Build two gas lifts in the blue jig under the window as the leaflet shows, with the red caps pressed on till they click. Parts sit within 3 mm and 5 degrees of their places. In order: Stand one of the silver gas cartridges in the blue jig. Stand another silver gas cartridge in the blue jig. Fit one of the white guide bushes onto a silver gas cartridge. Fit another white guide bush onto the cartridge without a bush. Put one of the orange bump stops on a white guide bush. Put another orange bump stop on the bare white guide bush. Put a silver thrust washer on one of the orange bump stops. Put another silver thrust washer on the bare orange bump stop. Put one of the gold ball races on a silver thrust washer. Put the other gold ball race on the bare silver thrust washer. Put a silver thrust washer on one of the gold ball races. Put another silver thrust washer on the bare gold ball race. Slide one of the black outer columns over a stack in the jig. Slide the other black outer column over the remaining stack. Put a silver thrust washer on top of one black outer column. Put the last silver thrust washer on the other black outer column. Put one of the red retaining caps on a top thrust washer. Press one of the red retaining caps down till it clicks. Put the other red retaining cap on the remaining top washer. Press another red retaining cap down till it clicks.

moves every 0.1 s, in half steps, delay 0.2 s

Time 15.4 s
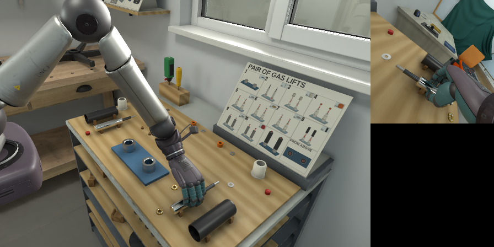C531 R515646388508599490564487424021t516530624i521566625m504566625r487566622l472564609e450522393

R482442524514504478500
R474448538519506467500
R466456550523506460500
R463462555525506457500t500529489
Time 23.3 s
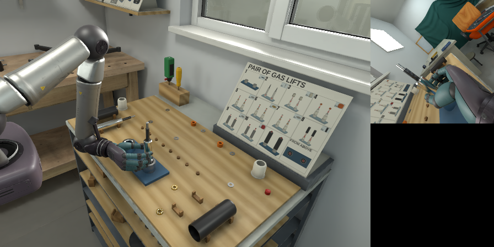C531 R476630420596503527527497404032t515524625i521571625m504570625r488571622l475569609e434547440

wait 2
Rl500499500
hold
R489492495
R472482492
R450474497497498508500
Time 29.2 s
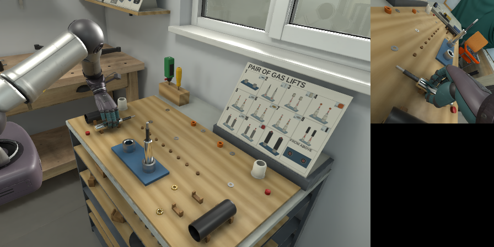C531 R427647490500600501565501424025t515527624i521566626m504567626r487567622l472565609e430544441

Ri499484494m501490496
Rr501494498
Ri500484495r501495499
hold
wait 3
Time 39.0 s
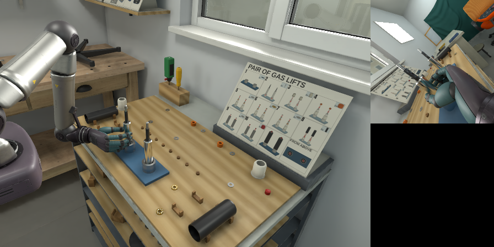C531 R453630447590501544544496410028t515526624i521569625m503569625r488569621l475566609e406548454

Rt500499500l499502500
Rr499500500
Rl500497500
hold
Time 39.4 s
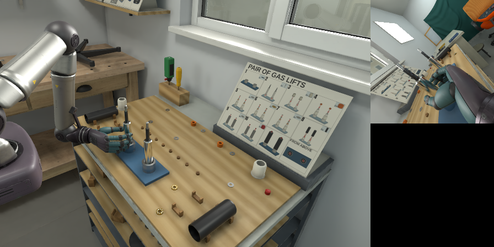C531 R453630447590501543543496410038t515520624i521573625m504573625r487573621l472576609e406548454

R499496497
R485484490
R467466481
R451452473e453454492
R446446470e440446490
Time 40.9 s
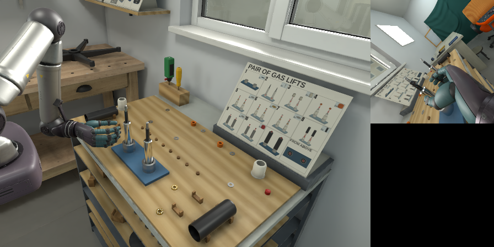C531 R444621442590501544544496410041t515519625i521576626m504574626r487572621l472575609e397539452

Ri501513497m502518498r501490464l504481459
Ri501507498r501498481l501495470
Rr501499494l501499489
Rr500500498l501500498
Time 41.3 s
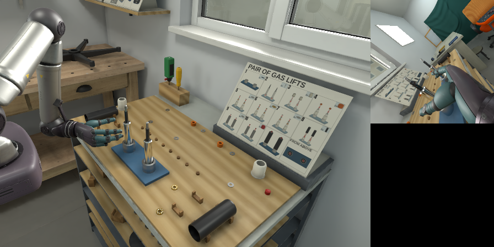C531 R444621442590501543543496410096t515490624i523602625m506604626r489540576l479539574e398539452

Rr500500498l500500498
R493500503499496502500t500515501i500490501m500490500r500501496l500501497
R481502514495490504500t500516501i500488501m500488500
R465506530489480507500t500514501i500487500m500489500l500500499
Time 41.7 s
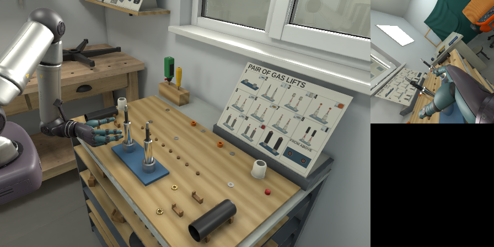C531 R444621442590501544544496410096t515489623i524605625m506605625r490540569l479539561e398539452

R447510542482472510500t500505500i500489500m500488500
R442512553478464512500t500504500i500499500m500499500
R447514566477460514500t501515499i500496500m500495499r500500498l500500499
R458512578477458514500t500502500i500499500m500499500r500500499l501500500
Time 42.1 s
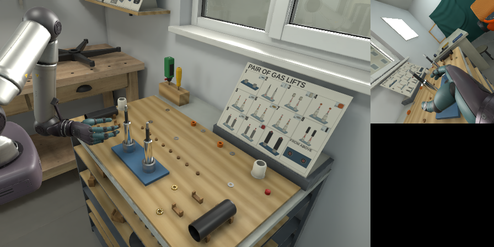C531 R438623448585507553553492416069t515505624i524588626m506589626r490540566l479539560e394539453

R470510588477458514500t500512499i499491500m500491499r500500498l500500499
R480508591477458514500t500496500i500497500m500496500r500500501l500500501
R490506593477458514500
R497504595475458513500
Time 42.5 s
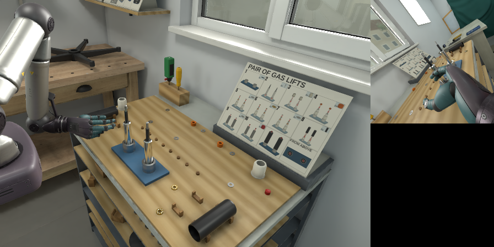C531 R431625461570521568571487431054t515515624i523584626m506584625r490540565l479539559e390536452

R503504596475458513500t500497500
R504502598475458513500
R506502599477458514500
R509502598476458516500
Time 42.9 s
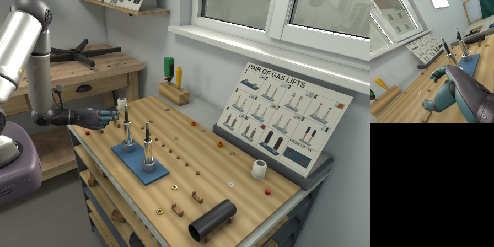C531 R430627479549537579587485453060t515509624i524584625m506584625r490540566l479539560e392529447

R509500598474458514500
R511500599474456514500
R508500600475456513500
R508500600477458514500
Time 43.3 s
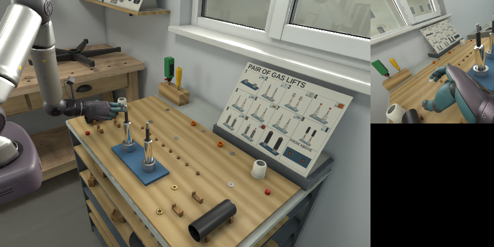C531 R430628493530549582595487473060t515509624i524584625m506584625r490540566l479539560e395524443

R507500601477458514500
R505502600477458514500
R504506598477460514500
R503510585478464512500
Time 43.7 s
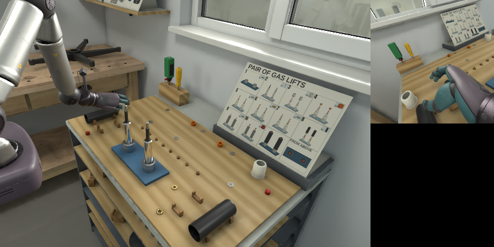C531 R430630510507561579600492497060t515509624i524584625m506584625r490540566l479539560e400520439

R499514566485474509500
R498512544490484505500
R498508522495492504500
hold
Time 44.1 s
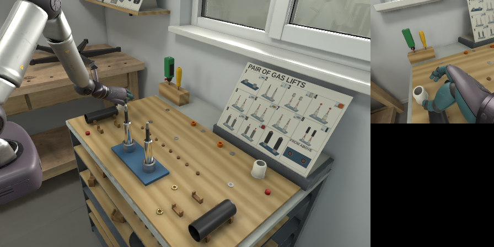C531 R430632524488570571599500517060t515509624i524584625m506584625r490540566l479539560e405521439

hold
hold
hold
hold
hold
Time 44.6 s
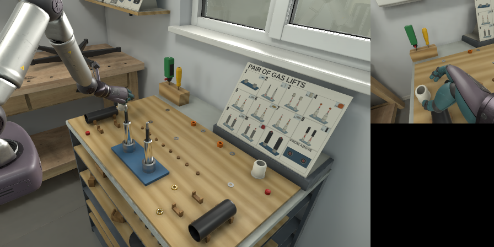C531 R430633525487570570598501518060t515509624i524584625m506584625r490540566l479539560e405522439

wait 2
R497512512
R496526526
R493542541
R493548545
R493542541
R494532532501500498500
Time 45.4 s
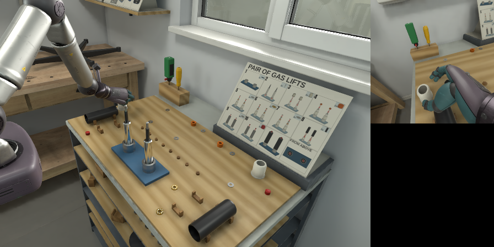C531 R429636529487570570598501518060t515509624i524584625m506584625r490540566l479539560e405525442

R495518518
hold
hold
R499500497t500506500i500495500m500495500
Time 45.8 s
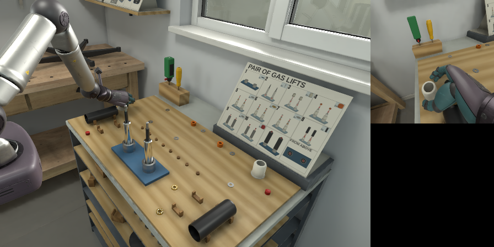C531 R428642535487570570598500518060t515509624i524584625m506584625r490540566l479539560e404532447

hold
Ri500495500m500495500
Rt500504500i500495500m500495500
Rt500504500i500495500m500495500
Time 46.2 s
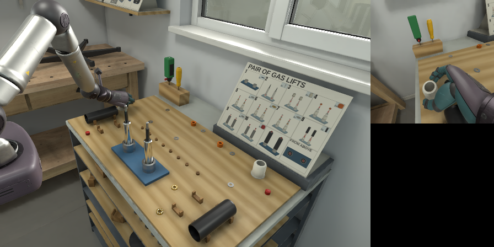C531 R428643535487570570598500518052t515513624i524580625m506580625r490540566l479539560e404533447

Ri500495500m500495500
Rt500504500i500495500m500495500
Ri500495500m500495500
Rt499500500i500499500m501500500
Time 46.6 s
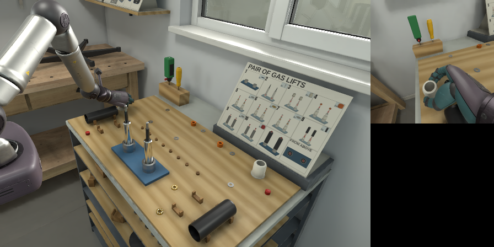C531 R428643535487570570598500518042t515518624i524574626m506575625r490540566l479539560e404533447

Rt500507499i500497499m500498499r500500499l500500499
Rt501514497i499495498m500495498r500500497l501500497
Rt501518496i499492498m499492497
Rt501517497r500500497l501501497
Ri499491499m500491498r500500497l501500497
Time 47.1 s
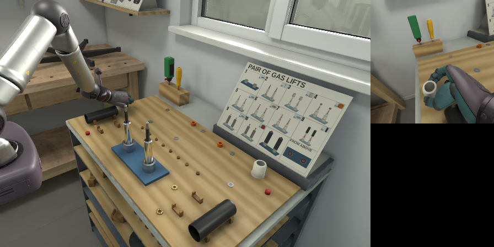C531 R428643535487570570598500518039t515519624i524572625m506573625r490540565l479539559e404533447

Rr500500497
Rr500500497l500500498
hold
Rt501517497r500501497l500500498
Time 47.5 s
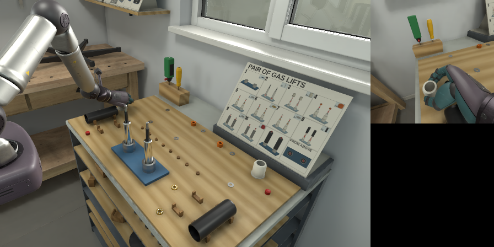C531 R428643535487570570598500518037t515520624i524571625m506572625r490540561l479539555e404533447

hold
R501496498l500501498
R502488497r499501498
R503478495
R508462479
R517450461500502500500r500502499l500501499
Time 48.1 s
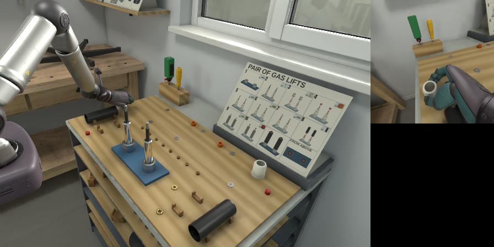C531 R428642535487570570598500518037t515519624i524571626m507572625r490541557l479540552e404533447

R527434434500512500500
R534426413500524500500
R536418395500534500500
R536416388500542500500
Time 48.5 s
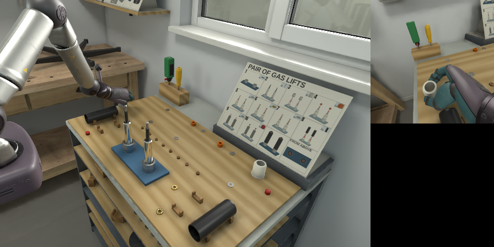C531 R430636531488570570599500517037t515519624i524571626m507572625r490543556l478541551e404526443

R533414384500546500500
R533414381500550500500
R531414380500550500500
R528414381499550502500
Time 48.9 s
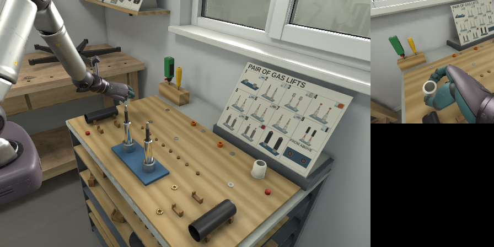C531 R437623514502570571600500497037t515519624i524571626m507572625r490543556l478542551e399513432

R526414381499550502500
R524414380499550502500
R522416379498550499500
R522416379498550499500
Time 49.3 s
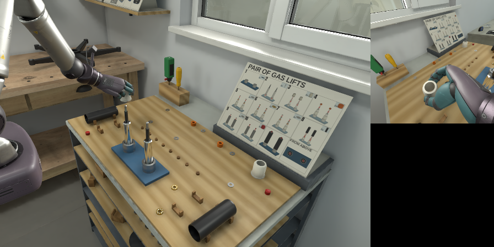C531 R442609496521570568595500470037t515519624i524571626m507572625r490543556l478542551e394503418

R522420379498548499500
R522422376500548500500
R524430373499540502500
R526440370500530500500
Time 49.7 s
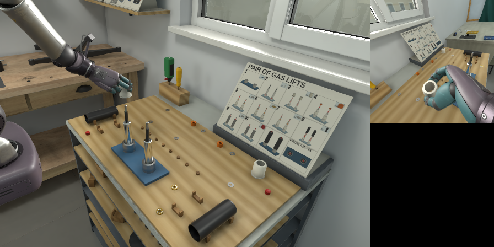C531 R447596477539570560584500446037t515520624i524571626m507572625r490543556l478542551e391495403

R526462377500518500500
R525484390500510500500
R520506420t502517496
R513518449
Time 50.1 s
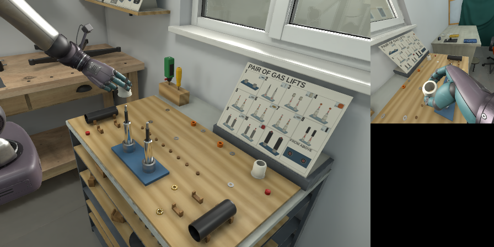C531 R451586455549570552573500431037t515520624i524571626m507572625r490543556l478542551e387491383

R507518474
hold
hold
hold
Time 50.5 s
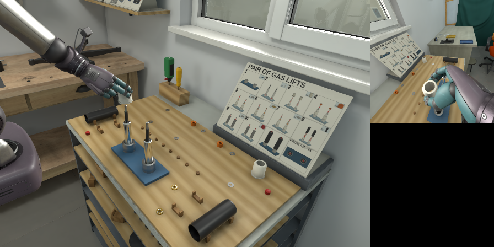C531 R453588447550570551572500430037t516520624i524571626m507572625r490543556l478542551e387491381

hold
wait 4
R499512497
R497528498499500502500
R497554498
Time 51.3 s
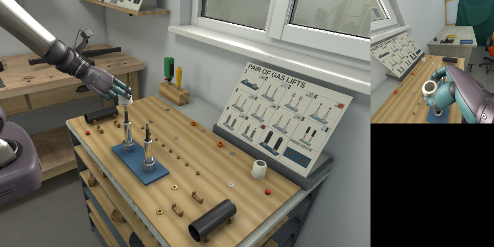C531 R454589446550570551572500430037t516520624i524571626m507572625r490543556l478542551e387491382

R498572499
R499586497
R499586497e521524598
R499572497
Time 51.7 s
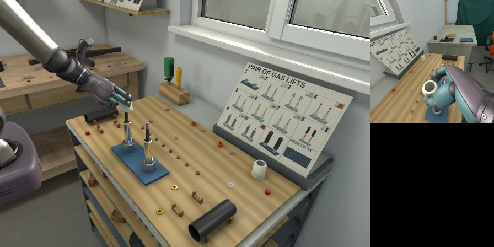C531 R453597446549571551572500430037t516520624i524571626m507572625r490543556l478542551e389491388

R499556497
R499550497
R500554496
R500568496
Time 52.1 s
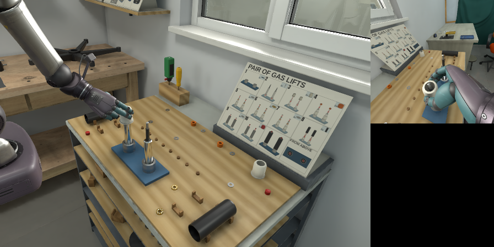C531 R453608447549571551572500430037t516520624i524571626m507572625r490543556l478542551e392495402

R499578497
R499586497
R499584497
R499570497
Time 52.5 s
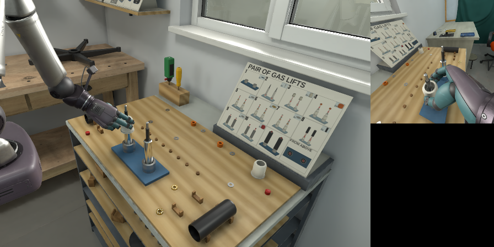C531 R453619447549571550572500430037t516520624i524571626m507572625r490543556l478542551e395500414

R499550497
hold
R499512494
hold
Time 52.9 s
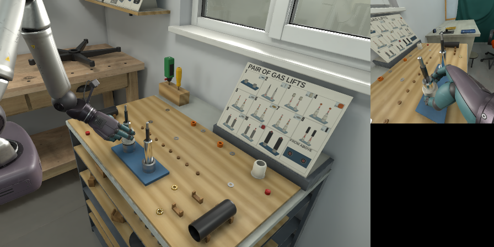C531 R453631447549571551572500430037t516520624i524571626m507572625r490543556l478542551e398510428

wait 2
Rt501513498i499494499m499494498
Rt500504500i500498500m500498500
R499498497t500499500i500501500m500501500
Rt500497500i500503500m500503500
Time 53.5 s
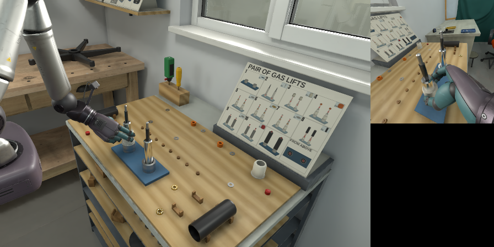C531 R453631446549571551572500430038t516519624i524572626m506572625r490543556l478542551e399510429

Rt500496500i500505500m500505500
Rt499494500i500508500m500507500r500498504l500499504
Rt499497500m500505500r500499504l500499503
Ri500503500r500498507l501498506
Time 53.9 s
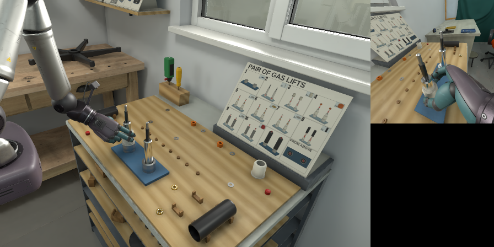C531 R453631446549571551572500430048t516514624i524577626m507578625r490543557l478541552e399510428

Rr500499504l500499503
Rr500500503l500500503
R498496496r500500502l500500502
R490484486r500500502l501499502
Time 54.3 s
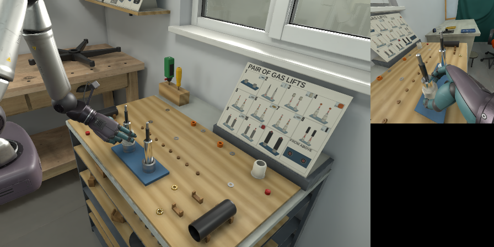C531 R453631446549571551572500430052t515513624i524580626m507580625r490541563l478539557e399510428

R481466474r500500502l501500501
R479438451r500500502l501500501
R488416433t500496500i500504500m500504500r500499501
R508404413
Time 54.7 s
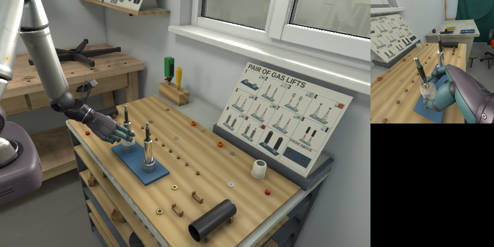C531 R451628444549571551572500430052t515513624i524580626m507580625r490541565l479539559e398508426

R530404401
R554414392
R570426390
R586442391
